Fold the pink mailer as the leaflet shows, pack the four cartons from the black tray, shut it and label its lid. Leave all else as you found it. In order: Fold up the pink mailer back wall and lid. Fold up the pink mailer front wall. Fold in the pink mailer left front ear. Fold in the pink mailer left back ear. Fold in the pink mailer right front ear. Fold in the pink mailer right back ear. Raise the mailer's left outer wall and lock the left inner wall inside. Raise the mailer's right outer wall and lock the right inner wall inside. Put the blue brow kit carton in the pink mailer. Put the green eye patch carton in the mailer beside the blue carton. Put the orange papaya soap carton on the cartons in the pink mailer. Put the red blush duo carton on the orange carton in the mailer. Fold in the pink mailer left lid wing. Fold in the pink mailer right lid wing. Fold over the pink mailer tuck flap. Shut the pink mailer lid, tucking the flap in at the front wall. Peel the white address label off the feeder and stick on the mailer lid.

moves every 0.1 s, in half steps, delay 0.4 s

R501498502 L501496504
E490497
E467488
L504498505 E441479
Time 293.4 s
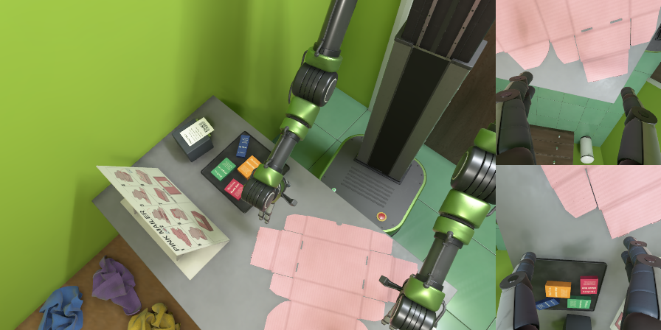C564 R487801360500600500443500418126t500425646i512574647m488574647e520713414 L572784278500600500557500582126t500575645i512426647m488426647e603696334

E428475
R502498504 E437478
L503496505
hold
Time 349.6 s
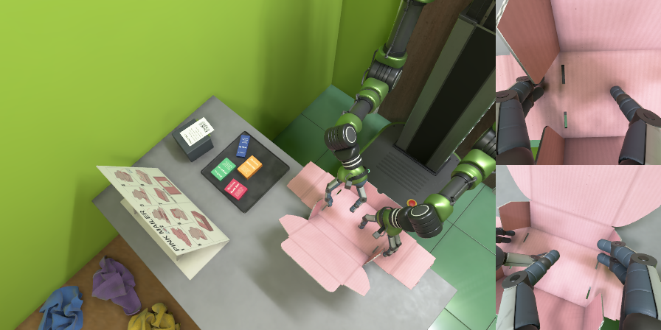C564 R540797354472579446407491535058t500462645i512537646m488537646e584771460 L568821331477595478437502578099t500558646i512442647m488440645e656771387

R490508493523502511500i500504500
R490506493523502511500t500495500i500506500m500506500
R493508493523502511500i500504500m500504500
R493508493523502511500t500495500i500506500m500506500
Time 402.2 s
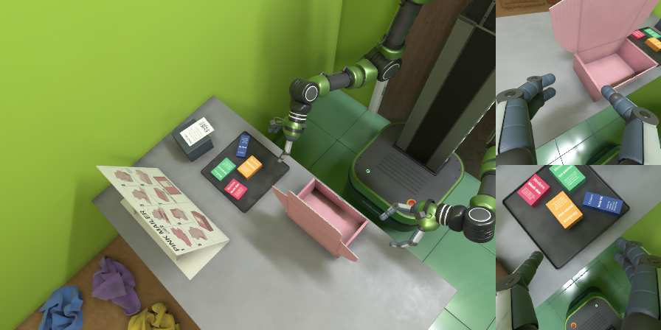C564 R488801420451587496490499600108t500437646i512562647m488562646e587774479 L574789328418555481477499597068t500544645i512458647m488458647e669774394

L506500497499502504500
hold
hold
L501498501
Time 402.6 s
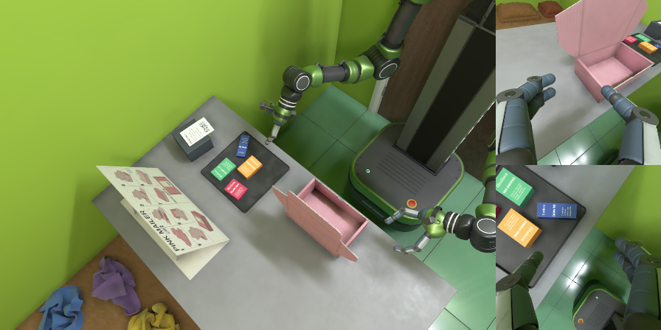C564 R482801437457590509512496599108t500437646i512562647m488562646e585774480 L577789325413547484482500598068t500544645i512458647m488458647e670774392

hold
hold
R503496503
L501498504
R504496504
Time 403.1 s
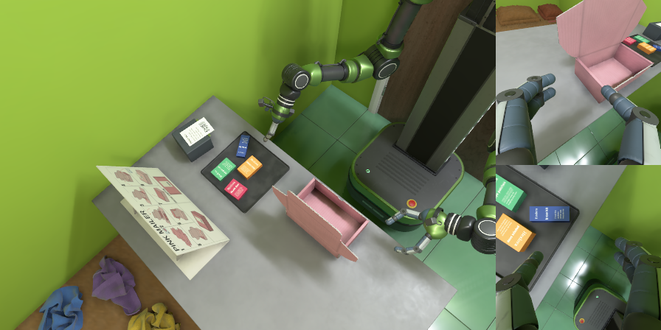C564 R482801438457590510513495599108t500437646i512562647m488562646e585774480 L577789325413547484482500598068t500544645i512458647m488458647e670774392

hold
L501498501
hold
hold
R503494500 L501494501
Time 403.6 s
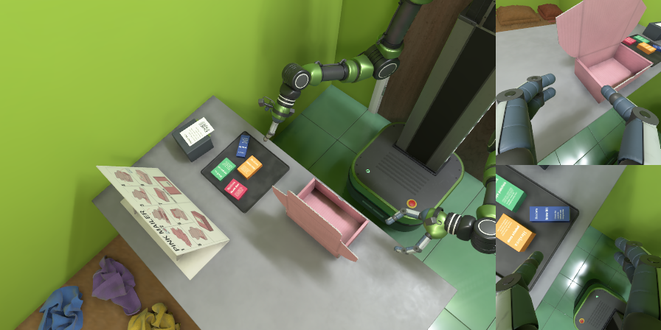C564 R482801438457590510513495599108t500437646i512562647m488562646e586774480 L577789326413547484482500598068t500544645i512458647m488458647e670774392

R503484500e496484499 L501484501e499484499
R501466501e496468499 L501466501e499468499
R501448501e496452499 L501448501e497452497
R501434501e494446497 L501434501e499446496
R501434501e494444497 L503434500e499444496
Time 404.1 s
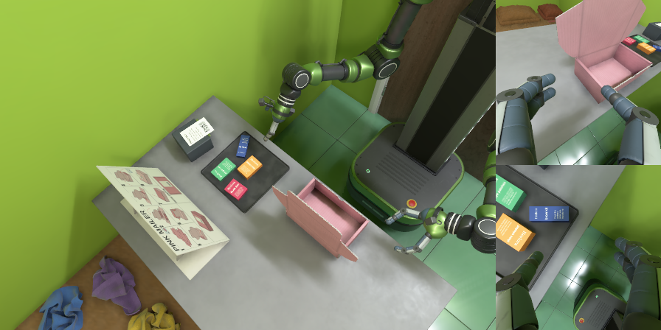C564 R482800438457590510513495599108t500437646i512562647m488562646e586774480 L577788326413547484482500598068t500544645i512458647m488458647e670774392

R501436501e494444497 L503436500e499444496
R500442500e496444499 L501444501e499444499
R500444500e497444497 L501444501e499444499
R501444501e499444499 L501446501e499444499
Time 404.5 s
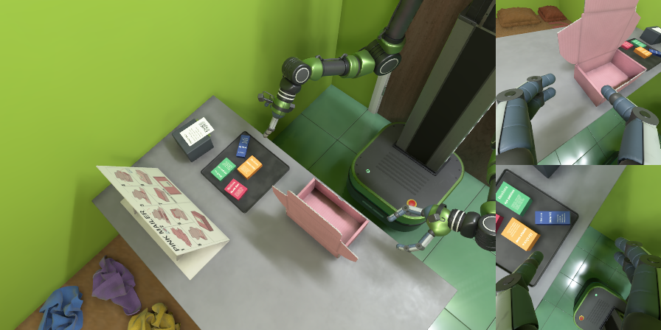C564 R482791438457590510513495599108t500437646i512562647m488562646e585766480 L577779326413547484482500598068t500544645i512458647m488458647e670766392

R501444501e499444499 L501446501e499444499
R501450501e500444500 L501450501e500444500
R501462501e501448501 L501460501e500448500
hold
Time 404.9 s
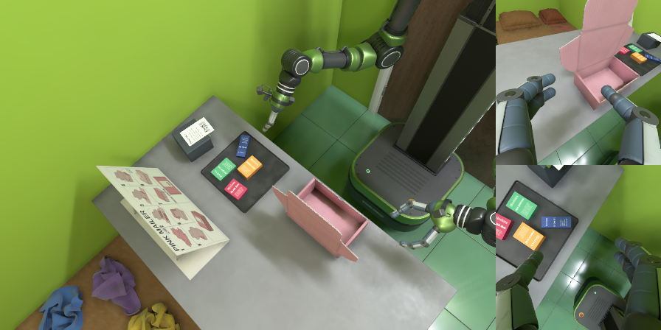C564 R482782438457590510513495599108t500437646i512562647m488562646e585757480 L577770325413547484482500598068t500544645i512458647m488458647e670757392

hold
hold
R503496500
hold
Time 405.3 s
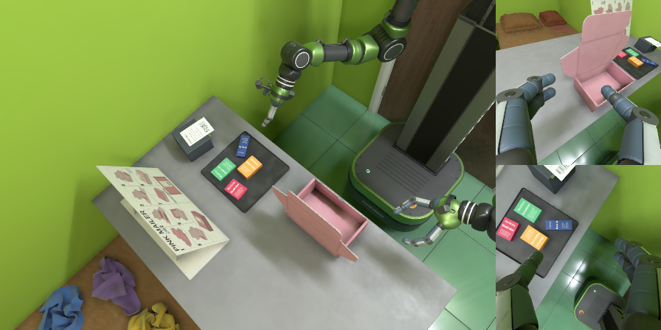C564 R482775438457590510513495599108t500437646i512562647m488562646e585749480 L577763325413547484482500598068t500544645i512458647m488458647e670749392

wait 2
B505497501
B516489504
B529481507
B539475509
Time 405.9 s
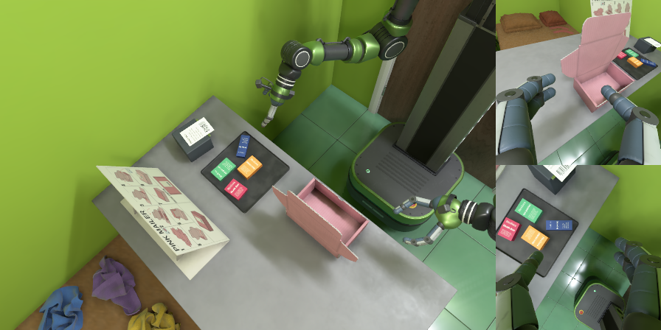C564 R482775438457590510513495599108t500437646i512562647m488562646e586749480 L577763325413547484482500598068t500544645i512458647m488458647e670748392

B542473510
B539474509
R501498501 B529481507
B514490504
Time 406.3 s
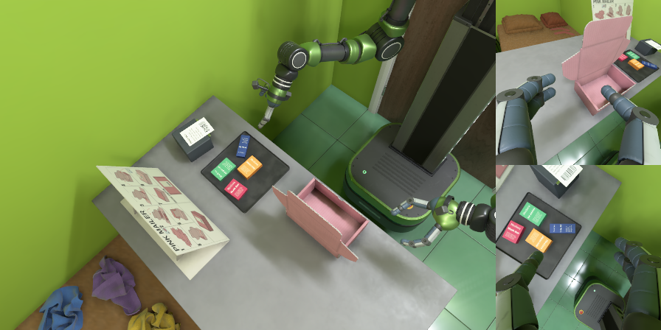C564 R475774434456589509512495599108t500437646i512562647m488562646e573749476 L571762323413546483481500598068t500544645i512458647m488458647e659748389

hold
hold
hold
hold
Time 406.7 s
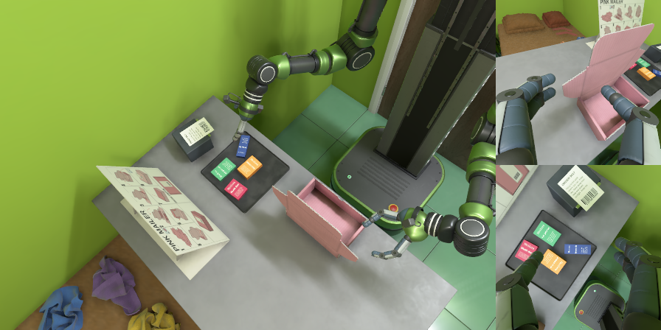C564 R454777425458590509509495599108t500437646i512562647m488562646e558749472 L552763316414548481479500598068t500544645i512458647m488458647e645748387

hold
hold
hold
hold
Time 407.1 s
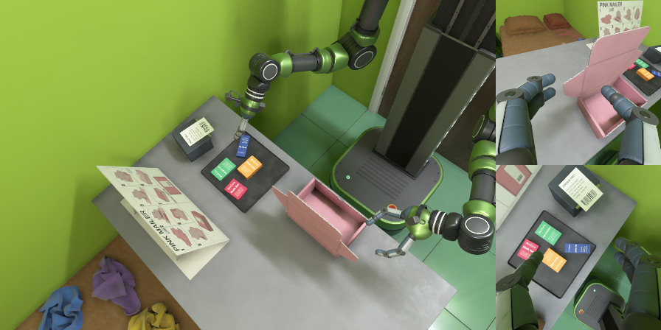C564 R458774426456589508509495599108t500437646i512562647m488562646e558749472 L558762318413546481478500598068t500544645i512458647m488458647e646748387

hold
hold
hold
hold
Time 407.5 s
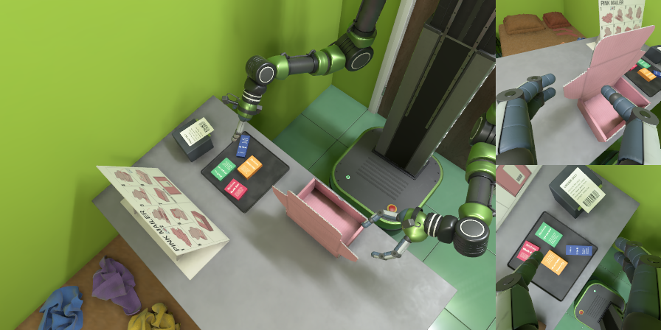C564 R455776425457590509509495599108t500437646i512562647m488562646e558749472 L554763316414547481479500598068t500544645i512458647m488458647e645748387

hold
R500532503
R500564503
R498592504
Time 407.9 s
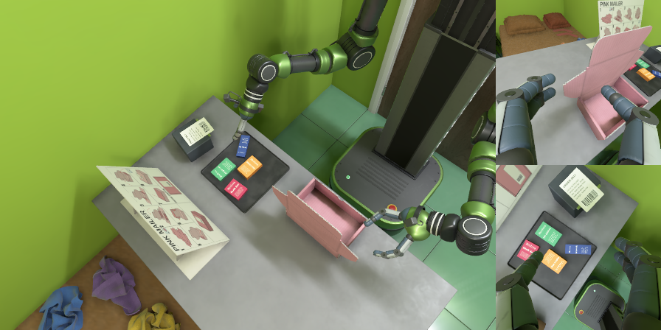C564 R457775426457590509509495599108t500437646i512562647m488562646e558749472 L556762317414547481479500598068t500544645i512458647m488458647e646748387

R497602503
R497606503
R497606503500502500500
R496606504
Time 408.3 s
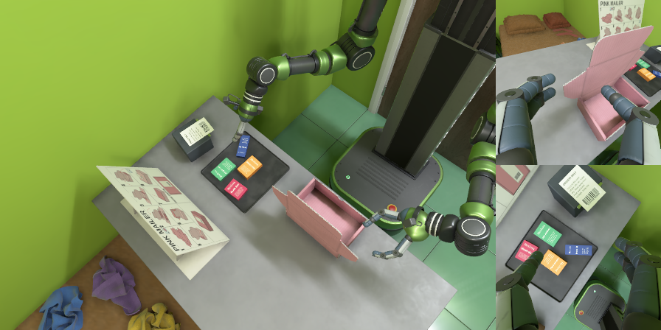C564 R456781425457590509509495599108t500437646i512562647m488562646e559749472 L555763317414547481479500598068t500544645i512458647m488458647e646748387

R496604504
R497598503
R497592503
R500574503
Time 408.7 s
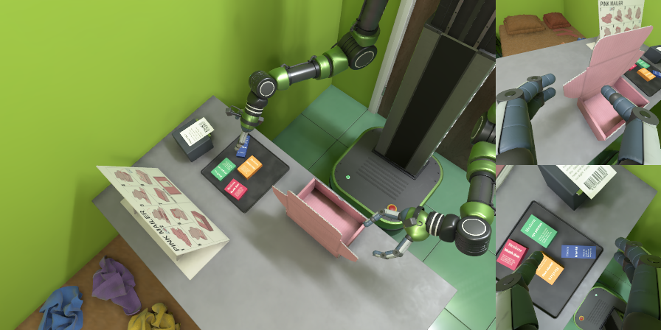C564 R455798426457590509510495599108t500437646i512562647m488562646e560749473 L555763317414547481479500598068t500544645i512458647m488458647e646748387

R501554501500500500500
R501530501
hold
hold
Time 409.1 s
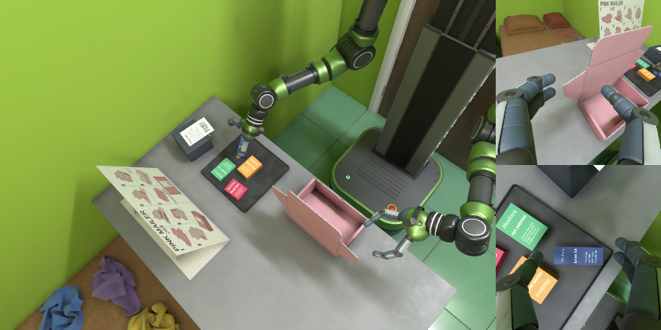C564 R454814426457590509510495599108t500437646i512562647m488562646e558749472 L555763317414547481479500598068t500544645i512458647m488458647e646748387

Rt500503499i500497499m500495500
Rt500511499i500489499m500487500
Ri500489500
Rt500501500i500499500m500499500
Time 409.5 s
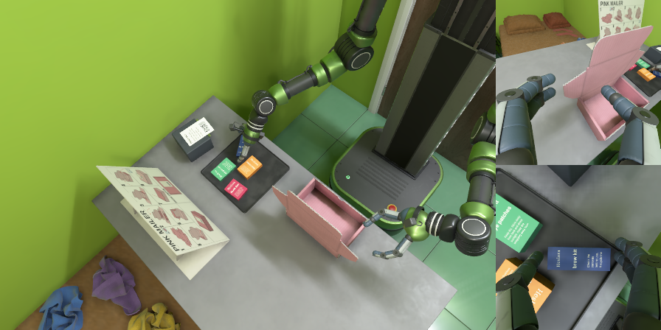C564 R454820426457590509510495599108t500437646i512562647m488562646e557748472 L555763317414547481479500598068t500544645i512458647m488458647e646748387

Rt500504501i500498501m500497501
Rt500507501i500496501m500494501
R501492501t500509500i500494500
R501454501t500507500m500493500
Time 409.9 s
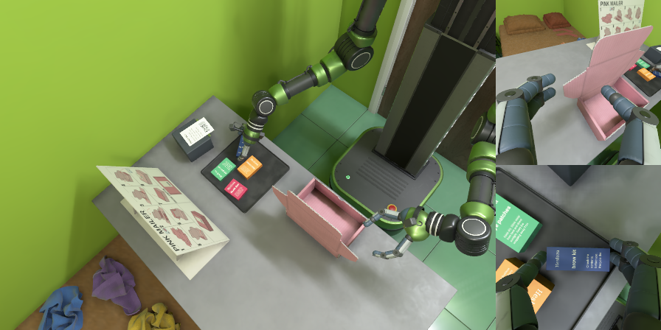C564 R454820426457590509510495599093t500444645i512554647m488554646e557748472 L555763317414547481479500598068t500544645i512458647m488458647e646748387

R503412500i500497500m500491500
R510380493500494500500t500506500i500497500m500489500
R522374485500488500500i500497500
R542392469500476500500
R558420454500464500500
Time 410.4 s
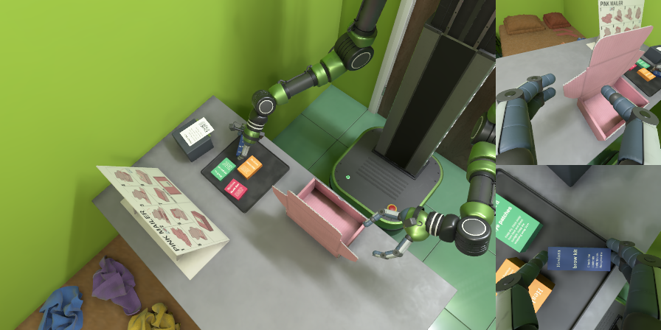C564 R454817426457590509510494599087t500447645i512549647m488554647e558749472 L555763317414547481479500598068t500544645i512458647m488458647e646748387

R572452442500456500500
R577474439500452500500
R577488437500452500500
R579496438500450500500
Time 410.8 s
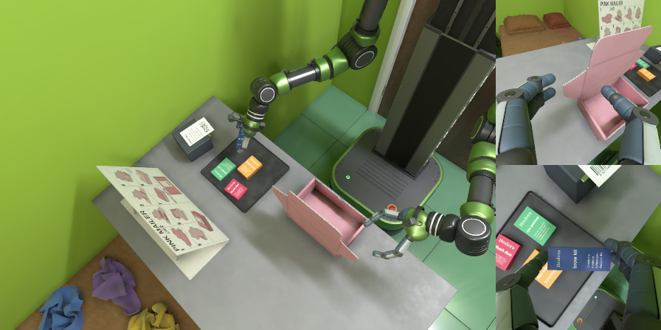C564 R458798423456590506502495600085t500447645i512546647m488554646e562749473 L555763317414547481479500598068t500544645i512458647m488458647e646748387

R577498437499450499500
R577498437499450499500
R577498437499452499500
R577498437500452500500
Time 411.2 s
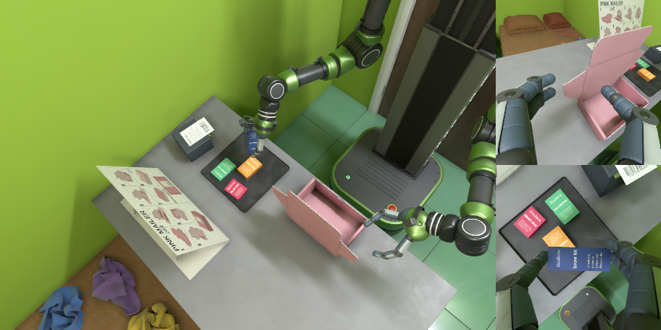C564 R470794412456590495476494597085t500447645i512546647m488554646e566750475 L555763317414547481479500598068t500544645i512458647m488458647e646748387

R580500434500452500500
R582500430500452500500
R585500418499454499500
R584502406499458499500
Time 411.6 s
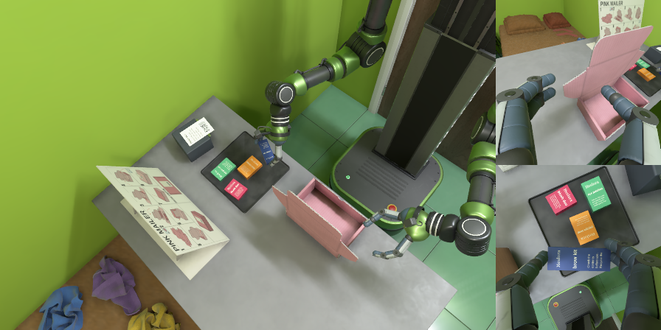C564 R484793400460590482448494585085t500447645i512546647m488554646e568750475 L555763317414547481479500598068t500544645i512458647m488458647e646748387

R582504394499466499500
R578506387499476499500
R571506382
R568508380
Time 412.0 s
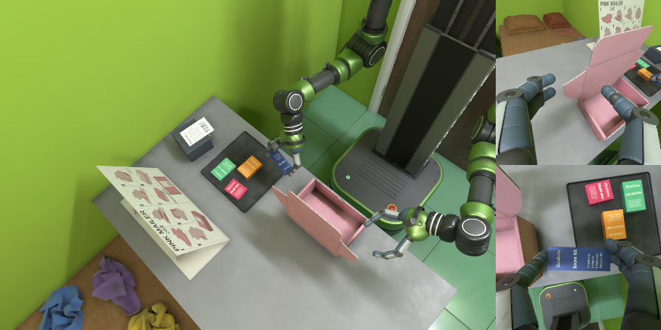C564 R496794389465590473430494571085t500447645i512546647m488554646e567750473 L555763317414547481479500598068t500544645i512458647m488458647e646748387

R564506378500498500500
R564506375
R564506375
R560506382
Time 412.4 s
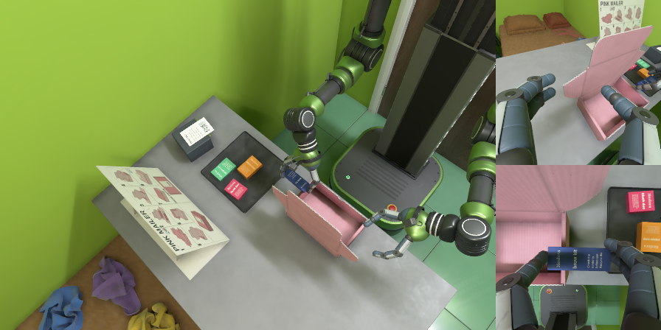C564 R508795371469590469421494561085t500447645i512546647m488554646e564749466 L555763317414547481478500598068t500544645i512458647m488458647e646748387

R544504415
hold
hold
hold
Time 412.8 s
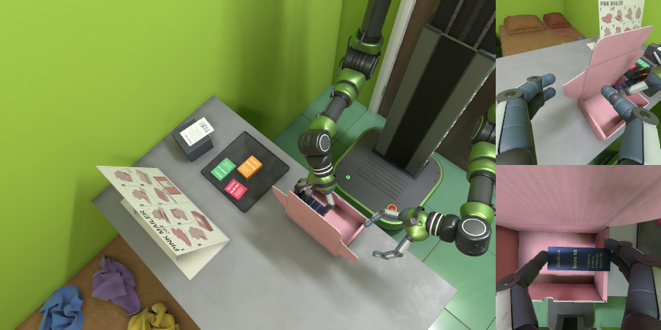C564 R518796350469590469421494561085t500447645i512546647m488554646e561746454 L555763317414547481478500598068t500544645i512458647m488458647e646748387

R501498501
hold
R500514500
R499542501
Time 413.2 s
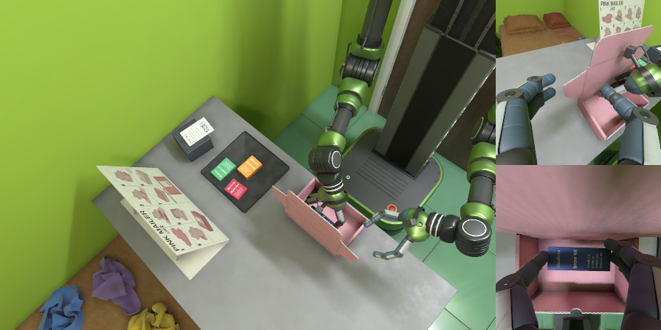C564 R522797342469590469421494561085t500447645i512546647m488554646e560745450 L556763317414547481479500598068t500544645i512458647m488458647e646748387

R498568504
R498584504
R498584504
R498580504
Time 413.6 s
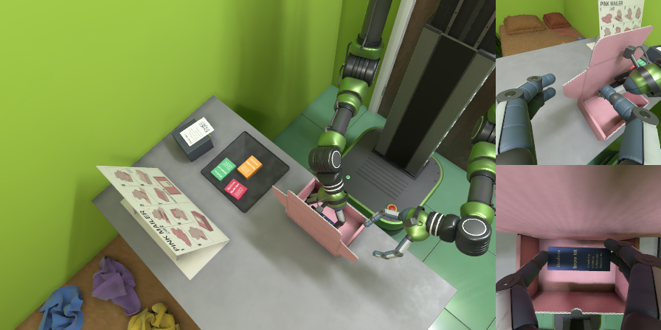C564 R522798342469590469421494561085t500447645i512546647m488554646e560745449 L555763317414547481479500598068t500544645i512458647m488458647e646748387

R500566503
R500550503
R500532503t500503500m500495500
R501518504t500499500m500500501
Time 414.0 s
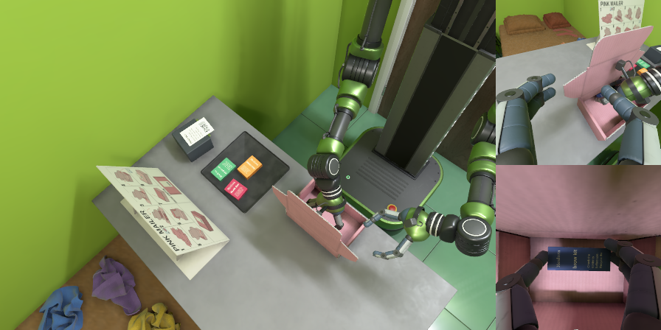C564 R522811342469590469421494561085t500447645i512546647m488554646e559744448 L555763317414547481479500598068t500544645i512458647m488458647e646748387

Rt500498500i500502500m500502500
Rt500497500i500503500m500503500
Rt500496500i500505500m500503500
R501498501m500503500
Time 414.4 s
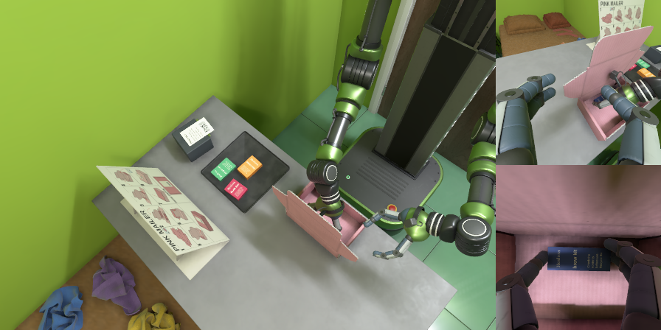C564 R522819342469590469421494561086t500447645i512546647m488554646e558743446 L555763317414547481479500598068t500544645i512458647m488458647e646748387

Rt500499500i500507500m500501500
Rm500498500
R501496501t500498500i500507500m500501500
R501494501m500501500
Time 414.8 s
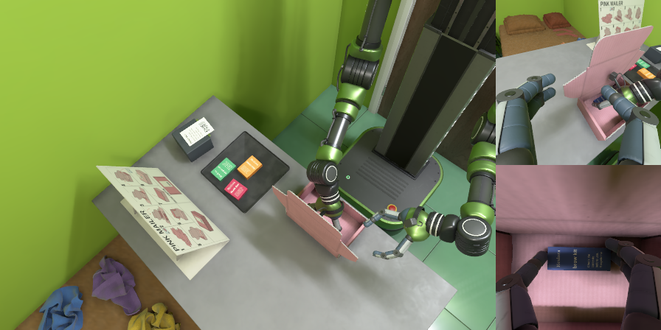C564 R522820342469590469421494561093t500443645i512549647m488557647e558743446 L555763317414547481479500598068t500544645i512458647m488458647e646748387

R500490503t500495500i500506499m500504500
R500488503500498500500
R501466504i500503500
R504426507
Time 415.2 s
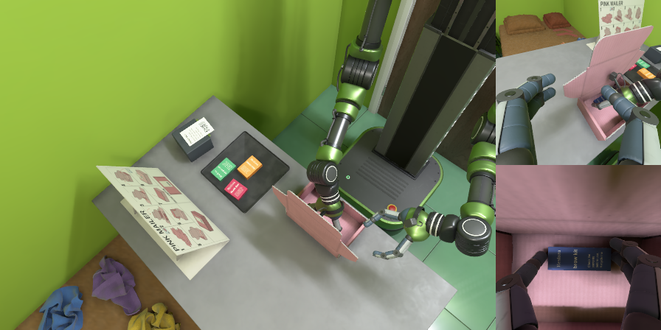C564 R522820342469590469421494561098t500442645i512556647m488558647e558743446 L555763317414547481479500598068t500544645i512458647m488458647e646748387

R499396523t500503500i500498500m500499500
R487388548t500507501i500494501m500496501
R470408579t500502500i500499500m500499500
R454434603t500505501i500497501m500496501
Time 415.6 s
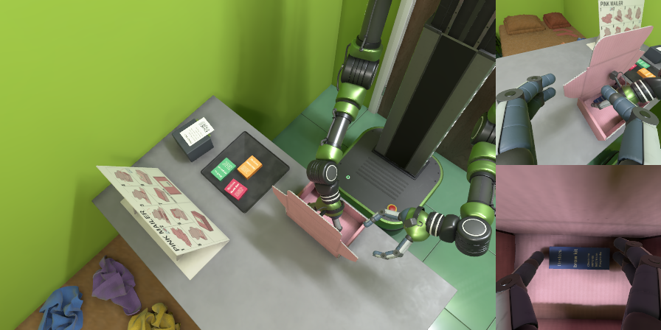C564 R522817342470590469420494560106t500438645i512561647m488561647e559744448 L555763317414547481479500598068t500544645i512458647m488458647e646748387

R440460618t500499500i500500499m500499500
R434474623
R430480625500502500500m500500499
R427482625500506500500i500501500
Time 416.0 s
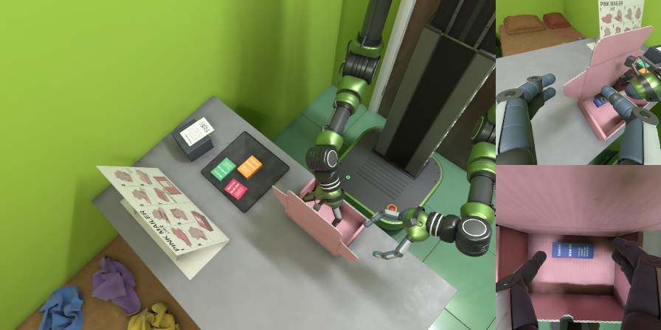C564 R519801350470590468420494560099t500442646i512558647m488559647e562747457 L556763317414547481479500598068t500544645i512458647m488458647e646748387

R422484616501516499500
R414490601500528497500
R412496581502538496500
R413500562502544496500
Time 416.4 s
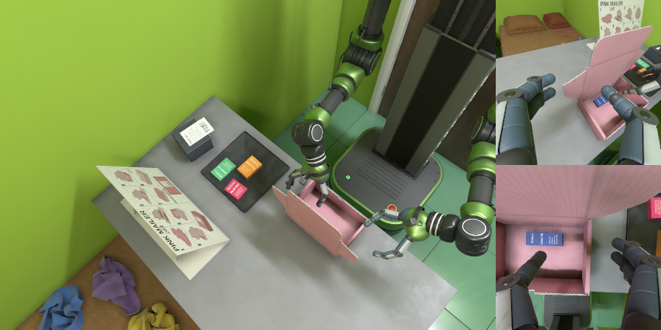C564 R509796369470590468421495561098t500442646i512557646m488557647e564749468 L555763317414547481479500598068t500544645i512458647m488458647e646748387

R418504543502548496500
R422504531502550496500
R427506524502550496500
R430506521502550496500
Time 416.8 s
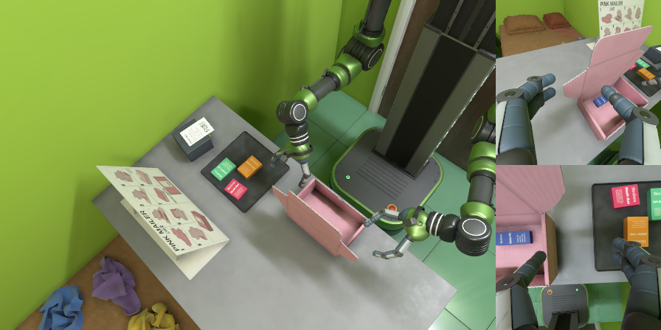C564 R495795385467590473430496572099t500442646i512558647m488557646e564749471 L555763317414547481479500598068t500544645i512458647m488458647e646748387

R430506518502550496500
R430506516500550494500
R430506516499550496500
R429506517499550496500
